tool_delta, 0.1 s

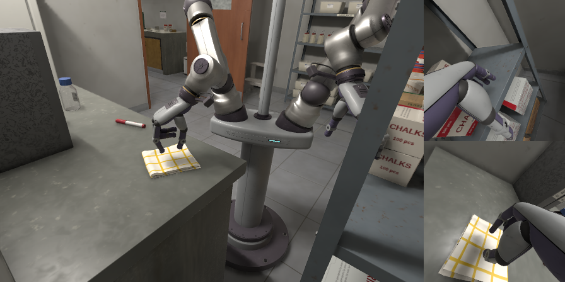R -117 364 625, 0 100 1, -96 0 -29, 18, tips 17 22 137, 25 76 138, 6 37 99, -11 31 88. L 347 283 524, 0 100 0, -23 0 97, 106, tips 17 12 136, 28 -115 137, 5 -116 138, -18 -116 134. Camera 1272, 2 48 88, 100 -3 0

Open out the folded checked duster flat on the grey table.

R500500500500500500494t500504500i500494500m500500500r500500500 L500500500
